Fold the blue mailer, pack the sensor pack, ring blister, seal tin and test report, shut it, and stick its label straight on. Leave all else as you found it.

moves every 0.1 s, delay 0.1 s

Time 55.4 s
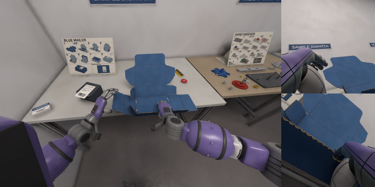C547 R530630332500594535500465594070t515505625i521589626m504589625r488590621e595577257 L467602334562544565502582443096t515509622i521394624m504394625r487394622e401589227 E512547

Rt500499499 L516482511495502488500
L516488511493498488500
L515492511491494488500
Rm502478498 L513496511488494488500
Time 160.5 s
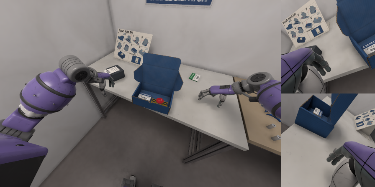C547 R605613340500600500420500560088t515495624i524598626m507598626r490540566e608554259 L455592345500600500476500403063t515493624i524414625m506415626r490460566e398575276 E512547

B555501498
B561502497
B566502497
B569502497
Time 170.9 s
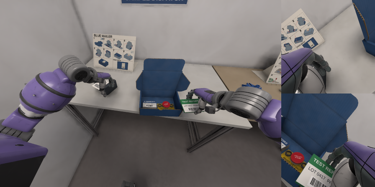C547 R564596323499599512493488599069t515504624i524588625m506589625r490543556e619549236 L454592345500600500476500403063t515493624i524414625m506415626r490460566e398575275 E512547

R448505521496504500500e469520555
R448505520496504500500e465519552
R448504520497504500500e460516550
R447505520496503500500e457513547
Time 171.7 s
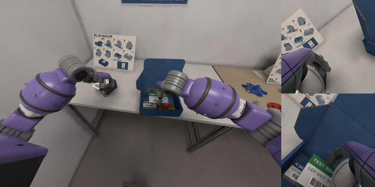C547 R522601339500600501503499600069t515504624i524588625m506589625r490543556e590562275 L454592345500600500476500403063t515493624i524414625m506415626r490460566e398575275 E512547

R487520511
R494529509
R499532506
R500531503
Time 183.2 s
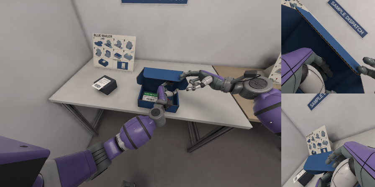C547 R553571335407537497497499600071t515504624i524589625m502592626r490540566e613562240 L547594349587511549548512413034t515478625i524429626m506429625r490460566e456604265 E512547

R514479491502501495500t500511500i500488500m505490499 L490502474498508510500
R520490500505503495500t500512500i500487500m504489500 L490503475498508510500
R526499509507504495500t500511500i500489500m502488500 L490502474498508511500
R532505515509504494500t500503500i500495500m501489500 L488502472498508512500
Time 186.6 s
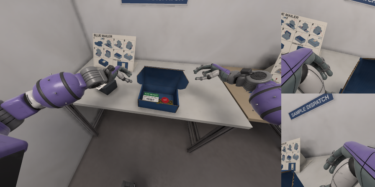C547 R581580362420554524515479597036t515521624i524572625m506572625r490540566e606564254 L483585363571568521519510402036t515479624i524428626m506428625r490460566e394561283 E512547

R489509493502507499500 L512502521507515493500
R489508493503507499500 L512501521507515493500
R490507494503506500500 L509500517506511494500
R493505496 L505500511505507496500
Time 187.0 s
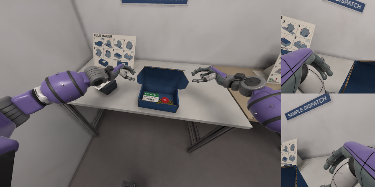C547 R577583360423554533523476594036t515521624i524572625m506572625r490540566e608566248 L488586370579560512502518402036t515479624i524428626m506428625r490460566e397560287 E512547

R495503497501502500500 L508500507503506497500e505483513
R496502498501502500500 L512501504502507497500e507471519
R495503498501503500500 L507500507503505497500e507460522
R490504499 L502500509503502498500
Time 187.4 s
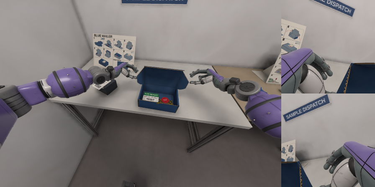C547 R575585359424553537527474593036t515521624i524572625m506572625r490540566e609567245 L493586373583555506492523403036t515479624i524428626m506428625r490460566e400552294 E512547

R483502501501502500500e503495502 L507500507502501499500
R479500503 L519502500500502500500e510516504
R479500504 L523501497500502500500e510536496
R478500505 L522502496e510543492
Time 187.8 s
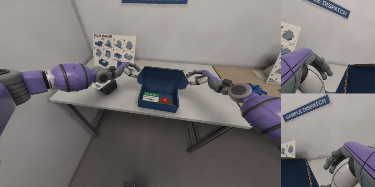C547 R569586360425553540530473592036t515521624i524572625m506572625r490540566e610565245 L497585375585553506490526404036t514479624i524428626m506428625r490460566e403547299 E512547

R477500506t500506500i500495500m500495500 L521501496t501494500i500506500m500505500e513539494
R477500506500499500500 L522500496500498500500e516534495
R478499507500498500500i500495500m500495500 L522500496t501494500i500507500m500505500
R482500507500498500500t501505500i500501500m500495500 L519500496501497499500t501495500i500501499m500505500
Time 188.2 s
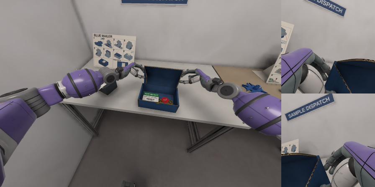C547 R560585362425553539529473592029t514524625i524569625m506568625r490540566e609563249 L506586373584554505489526404029t514475624i524431626m506431625r490460566e408562296 E512547

R488500506500498500500t502505500m500495500 L514500496500497499500t501501500m500505500
R491500505500498500500t502499500i500502500m500495500 L511500497m500503500
R494500505t502503499i500497499m500498499 L508500499500499500500t502491498i499508499m500504498r500500499
R496501504t503507498i499495499m500497498r500500498 L506500500t503479494i499512497m499507496r500500497
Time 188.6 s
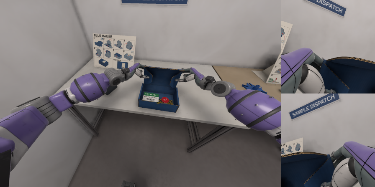C547 R554585364424553537526473593023t513528624i524570625m506564626r490540566e607564253 L511586372584553508493526404025t513474624i524432625m506435626r490460566e413570295 E512547

R498501502t503509498r500500497 L504500501t504473491i498514496m499510495
R499500502i500497500 L503499501t503481493m499509497r500500497
R499500502t501507499i500498500m500496499r500501498 L503500501t501492497i499508498r500500497
R498500502t501507499i500497500r500501498 L503500501t500497499i500507498m500504499
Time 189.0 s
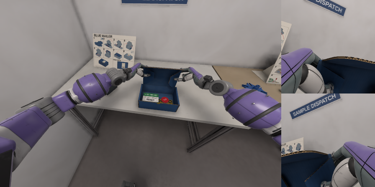C547 R553586365424553537526473593018t514531623i523565625m506563625r490540564e606565254 L513586372584553509493526404004t515459621i522440624m506441623r490460563e415571295 E512547

R498500502t501508498i500496499m500495498r500501498 L503500501t500493498i500508498m500504499r500500497
Rt502508498m500494498r500500497 Lt500489496m500505498
Rt502509498i499496499m500494499r500501497 Lt501486495i499509497m500505498r500499497
Rt502509498i499496499m500495499
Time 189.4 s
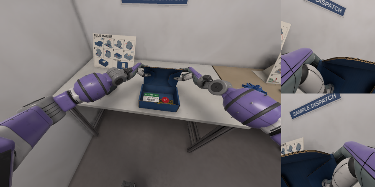C547 R552586366424553537526473593010t514536623i523562624m506560624r490541561e605565255 L514586373584553509493526404004t515461622i523442624m506443623r490460559e416571296 E512547

Rt502509497i499496499m499494498 Lt500487496i498510497m500506498r500499498
Rt502509497i500495499m499493498r500500499 Lt500485494i498511496m500508497r500499498
Rt501510497i500495499r500501498
Rt501505499i500498500m500497499r500500499 Lt500492497i499505498m500504498r500499500
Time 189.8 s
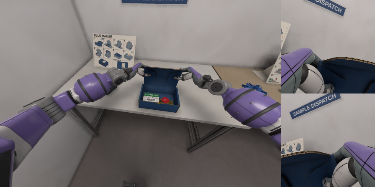C547 R552586366424553537526473593004t514539622i523558624m506557624r490542558e605565255 L514586373584553508493526404003t515461622i523442624m506443624r490458556e416571296 E512547

R501500499t501500500i500501500m500501500r500500501 L499500499t500499500i500499500m500499500r500501501
R501500498t500499500i500502500m500502500 L498501498t500501500
R502500497t500499500i500503500m500502500 L497501498t500502500i500498500m500498500
R504500497t500499500i500503500m500502500 L495500499t500502500i500498500m500498500
R508500497t500498499i499503499m500502499 L492500499t500502499i500498499m500498499
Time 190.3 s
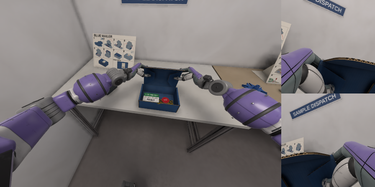C547 R553585365424553537526473593009t514536623i523561624m506560625r490542559e606565254 L513586372584553508493526404008t515463623i523439625m506440624r490459557e415571295 E512547

R512501496t500489500i500510500m501510499r500499503 L488500500t500511501i500491500m500491500r500500503
R516501495t501481500i500519501m501518500r500499504 L483500500t500519501i500484500m500483500r500501506
R519500494t501476500i501518501m500521500r500499505 L479500501t500525501i500479500m500480501
R524500494t502479500i501509501m500511501r500499504 L475500503t500522500i500490501m500489501r500500505
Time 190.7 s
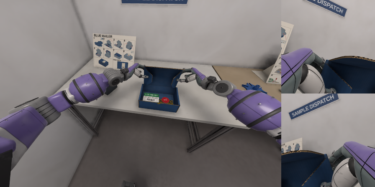C547 R557586364424553537526473593032t514525623i523573625m507571624r490541561e607565252 L509586372584553509493526404030t515475623i524429625m506430624r490459560e411569294 E512547

R527501495t501494500i501500500m500502500r500499503 L474500504t500507500i500498500m500497500
R527501495t500503501 L473500504t500497500i500503500m500501500r500500503
R520500496 L479500503
R510499498 L489500502
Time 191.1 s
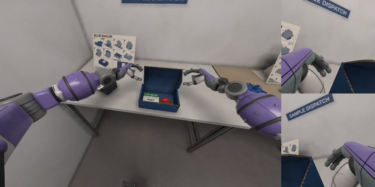C547 R567586361424553537526473593056t515510624i524581625m507581625r490540566e608567248 L498586373584553509493526404057t515491624i524419625m506419625r490460565e404562293 E512547

R503500500 Lt500498500
Rm500500501 L500501500
hold
hold
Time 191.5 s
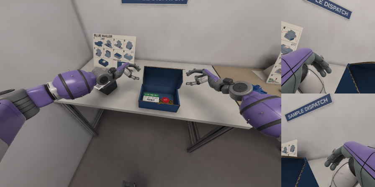C547 R570586361424553537526473593053t515513625i524580625m507581625r490540566e608567247 L495586374584553509493526404052t515487624i524420625m506419625r490460566e402559293 E512547

Ri499501501
Rt500494501i499508502m499504500r500499505
Rt500485501i498516501m499512501r499502527
Rt500479499i498518499m498520500r497529551
Rt500482497i498516497m498520499r497557548
Ri499510498m499514499r499557526
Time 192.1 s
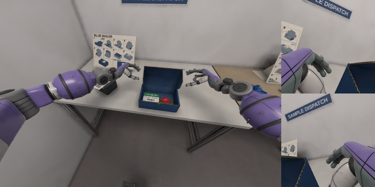C547 R570586361424553537526473593081t515498625i522596626m505593627r489543597e608567247 L495586374584553509493526404052t515487624i524420625m506419625r490460566e402559293 E512547

Rr500533506
Rm500502500r500516498
Rr500509498
hold
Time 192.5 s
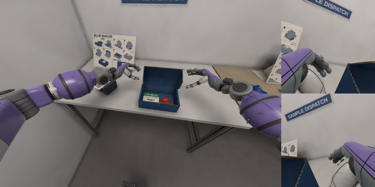C547 R570586361424553537526473593096t515488623i521606624m504606626r487601623e608567247 L495586374584553508493526404052t515487624i524420625m506419625r490460566e402559293 E512547

hold
hold
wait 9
R499486500499499495500t500511502i500492502m500495500r500495500e509482503 L498502495501503505500
R498472500498498490500t500517502i500486502m500489500r500490500 L497505490502506510500
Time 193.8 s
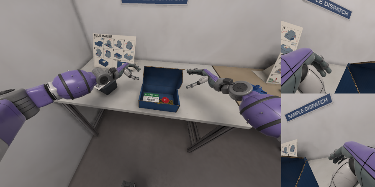C547 R570586361424553537526473593096t515488623i521606624m504606626r488607622e608567247 L495586374584553508493526404052t515487624i524420625m506419625r490460566e402559293 E512547

R498458499497497486500t500516501i500486501m500489500r500488500 L495506487503508514500
R497457498496497484500t500512500i500491499m500489500r500488500 L495510485502509516500e494477503
R498453500497497483500t500504500i500492499m500489500r500488500 L494509484502509516500e494480502
R496456500497497483500t500505500i500497500m500489500r500490500 L495509484502509516500
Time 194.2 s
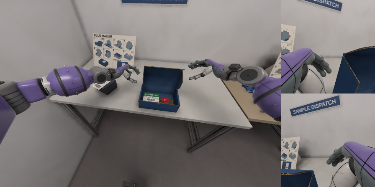C547 R569572361433567532518473595071t515506624i521590626m504594626r488593622e613553250 L493589369574567503479527406052t515487624i524420625m506419625r490460566e399550294 E512547

R492465500497497486500i500495500m500495500r500495500 L495509486502508515500
R487472502498498488500t500501500i500499500m499500500r500497500 L496506487502508513500
R478484504498498489500t500506500i500495500m500499500 L496508487502508513500
R469491505499499489500t500501500i500498500m500497500 L497509487502508513500
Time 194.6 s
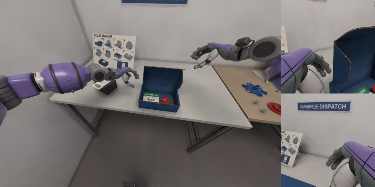C547 R567557360448581527509474596059t515510624i521584625m504585626r488584622e613543255 L490593362558581497463524410052t515487624i524420625m506419625r490460566e398546294 E512547

R460497506499499489500t500506500i500496500e486490524 L499511486502507512500
R455500507499499489500t500498500i500501500e482491527 L502514484501506511500
R454501507499499490500t500498500i500501500e479492528 L507520482501504507500
R455502507499500490500 L512524482
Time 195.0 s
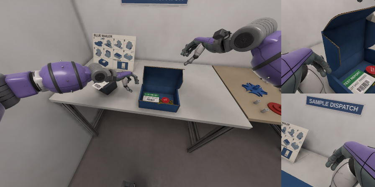C547 R553555363461589525504475597053t515514625i521581625m504582626r488583622e608539265 L489598356543590494450519415052t515487624i524420625m506419625r490460566e398545294 E512547

R462501506499500491500 L510522486500500501500
R466501505500500492500 L506516492
R463501506499499491500 L502513497
R456502507499499490500 L501514499
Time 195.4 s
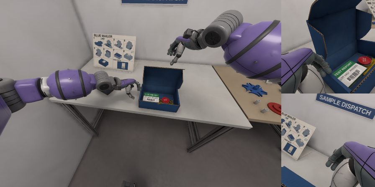C547 R537556366472593523500476597056t515511625i521582625m504582626r488583622e598537275 L492607351540591494448518416052t515487624i524420625m506419625r490460566e399549294 E512547

R459503506499500491500 L500512501
R470505504499500493500 L499510500
R485511500497500496500e487497508 L499510499
R493518497495500498500e495501503 L500511500
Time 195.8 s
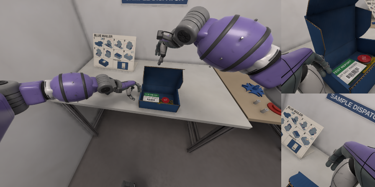C547 R522557368484596521497478597056t515511625i521582625m504582626r488583622e586535285 L493610351542591495448519417052t515487624i525420625m506419625r490460566e400551295 E512547

R497524495494500500500 L500511500498500502500i498500501
R498528495493500500500
R500529497491500500500
R500529499490500499500 Li497499501
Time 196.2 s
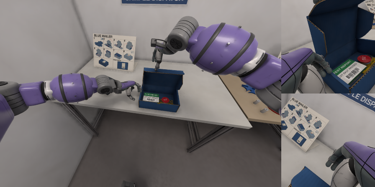C547 R519566366485598514497486599056t515511625i521582625m504582626r488583622e584537286 L493610351542590496449521417052t515487624i525420625m506419625r490460566e399552294 E512547

R499529494492500499500
R498527487
R498526481504500500500 Li497498501
R497527477510500501500t499499500i500502500m500502500r500502500e520519484
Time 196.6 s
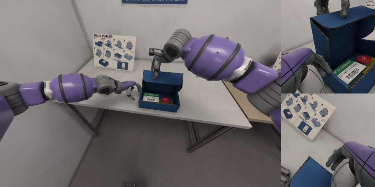C547 R519577362486599503496496600057t516510624i521582625m504582626r488583622e583541286 L493610351543590496449521417052t515487624i524420625m506419625r490460566e399552294 E512547

R497528476515500501500
R497529477518500501500t499499500
R498529482517499501500
R498530487515499501500
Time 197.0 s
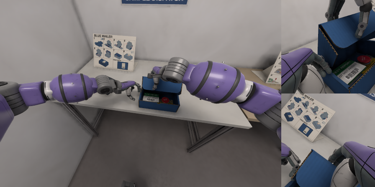C547 R517588353486597521497478597061t515509624i521584625m504584626r488585622e590551280 L493610351543590496448521417052t515487624i524420625m506419625r490460566e399552295 E512547

R500526496
R500523503t499498500i500503500m500504500r500503500 L499511501
R500518502t499497500i500505500m500506500r500505500 L499510501
R499517495i500505500m500506500e500506496 L498508501
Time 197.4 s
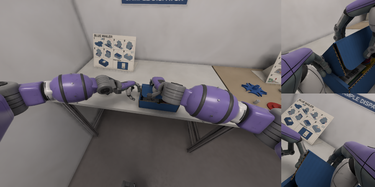C547 R517598349485593534496465594065t515505624i521586625m504585626r488585622e592560274 L493610351543590496448521417052t515487624i524420625m506419625r490460566e399552295 E512547

R498512489m500503500 L496502501i498498501
R498509486 L493496502
R497511488499500500500t500505500i500496500 L484489504
R498513492t501509501i500494501m500496500r500499500 L477484504i501501499
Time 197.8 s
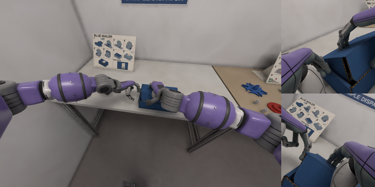C547 R516603345485593534496465594075t515503624i521593625m504593625r488590622e592563271 L491609351541591495448518416053t515487624i522418626m506419625r490460566e398550294 E512547

R499519494 L477487503i502502499
R499523496t501505500i500494500m500495499 L483492503
R500518500t500504500m500495500r500499500 L490497503
Rm500495500
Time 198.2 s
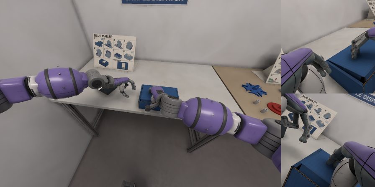C547 R515609343485593533496466594066t516509625i521587626m504592625r488589622e592567270 L483604352540591494448518416052t515487624i524420625m506419625r490460566e394545291 E512547

Rt499506500i500498500m500494501
Rt499504500i500499500
R501503500t499501500i500501500m500495500 L500501499t500497500i500503500m500502500
R501497498 L495499490503500499500t500492500i500508500m500508500
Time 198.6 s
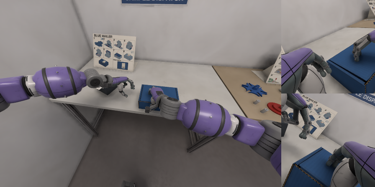C547 R515610343485593534496465594064t516509625i521584625m504592625r488589622e591568269 L482604353540591494448517416052t515487624i524420625m506419625r490460566e394545290 E512547

R502489496t499500500 L489497479506499499500t500488500i500512500m500512500
R503479494e508487502 L483495469509498498500t500499500i500501500m500502500
R504475492500499500500t500495500i500504500m500501500r500501500 L481494463510498497500t500493499i500503499m500502499r500500499
R508478492498499500500 L482495464510498497500t500501500i500503500m500502500r500500499
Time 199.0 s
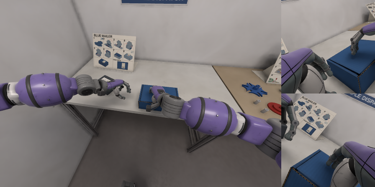C547 R516604340485593534496466594063t515509625i521586625m504587625r488589622e593565269 L477602344542591504450527417037t515479624i524428625m506427625r490460566e387544282 E512547

R508488496 L489497478t500497500r500500501
R504497499 L497499493t500498501m500504501r500500501
Li500501500
Lt500494499i499505499m500503499r500500499
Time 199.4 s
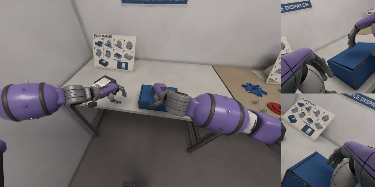C547 R518600339485594532495467594070t515505625i521589625m504589625r488589622e596561269 L473600336544589511452534419029t515476624i524432625m506431625r490460566e381543272 E512547

Lt499500500i500501500m500501500
L500500499t499500500
R502498499 L498499496501500500500t500501500
R506496498499500499500 L494498490503500500500
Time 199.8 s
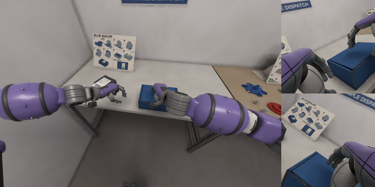C547 R518600339485594532495467594070t515505625i521589625m504589625r488590622e596561269 L473600336544589511452533419026t515474624i524433625m506433625r490460566e381543272 E512547

R512494496498501499500 L491497485506499499500r500500501
R518495494496502498500 L489497482507498498500
R523496493495502498500 L488497482507499498500
R526496493494502498500 L487497484508499499500
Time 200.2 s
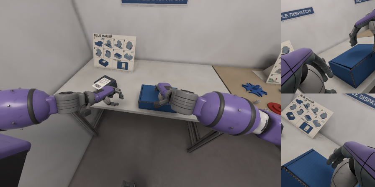C547 R524598337487595528496471596070t515504625i521589625m504589625r488590622e599559267 L469599330545587519454541421025t515473624i524433625m506433626r490460566e378540266 E512547

R528495493494502498500 L488496487509498499500
R531495493493502497500e517482487 L488495488510498498500
R533496492493503497500e517481486 L487493492511499497500
R540494490492503496500 L485492497514498496500
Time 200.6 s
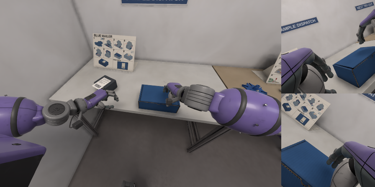C547 R536596333491598520498480598070t515504625i521589625m504589625r488590622e606554262 L464597325546583531457552426025t515473624i524433625m506433626r490460566e376533261 E512547

R546493488490504496500 L485492501515498496500
R548492488489504496500 L486492503515498496500
R544494489490504496500 L489493503512498497500
R536495491492503497500 L494497502507499498500
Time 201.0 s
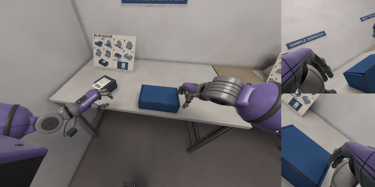C547 R555593328497600507503493600070t515504625i521589625m504589625r488590622e614546252 L458593326550572549462568437025t515473624i524433625m506433626r490460566e375529258 E512547

R526496493494502498500
R514498497
hold
hold
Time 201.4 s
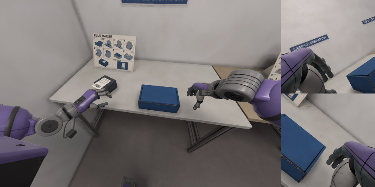C547 R564592325499600500505500600070t515504625i521589625m504589625r488590622e617542247 L457592327550569552463571440025t515473624i524433625m506433626r490460566e375529258 E512547

hold
hold
hold
B501503501
B504508502
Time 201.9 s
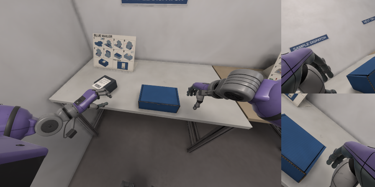C547 R564592325500600500506500600070t515504625i521589625m504589625r488590622e617542247 L457592327550569552463571440025t515473624i524433625m506433626r490460566e375529258 E512547

B508516503
B511523504
B514528506
B516532507
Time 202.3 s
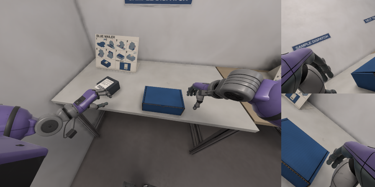C547 R564592325499600500505500600070t515504625i521589625m504589625r488590622e618542245 L457592327550569552463571440025t515473624i524433625m506433626r490460566e376529258 E512547

B517535507
B517536507
B516534507
B515532507
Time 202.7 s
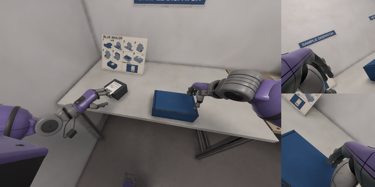C547 R564592325500600500505500600070t515504625i521589625m504589625r488590622e619542245 L457592327550569552463571440025t515473624i524433625m506433626r490460566e377529257 E512547

B513527506
B510522505
B507515503
B504508502
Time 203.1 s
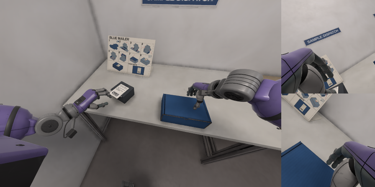C547 R564592325500600500506500600070t515504625i521589625m504589625r488590622e618542246 L457592327550569552463571440025t515473624i524433625m506433626r490460566e376529258 E512547

L501499499
hold
hold
hold
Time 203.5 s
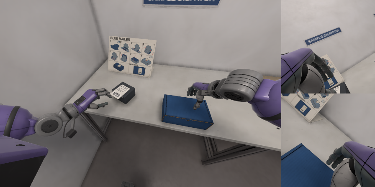C547 R564592325500600500506500600070t515504625i521589625m504589625r488590622e617542247 L457592327550569552463571440025t515473624i524433625m506433626r490460566e375529258 E512547

hold
hold
hold
L496509505504499499500
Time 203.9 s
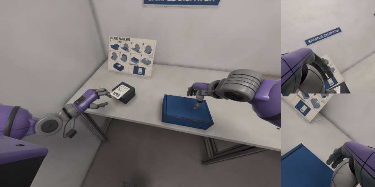C547 R564592325500600500506500600070t515504625i521589625m504589625r488590622e617542247 L457592327550569552463571440025t515473624i524433625m506433626r490460566e375529258 E512547

L492520511508498498500
L488532517513497497500
L486537519515497497500
L488534516514498497500
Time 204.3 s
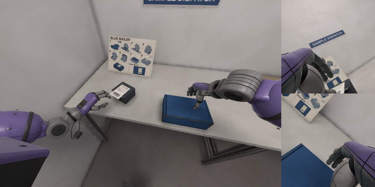C547 R564592325500600500506500600070t515504625i521589625m504589625r488590622e617542247 L454601332551560562467580449025t515473624i524433625m506433626r490460566e376538261 E512547

L490528513511498498500
L495516507506498499500
hold
L500500500
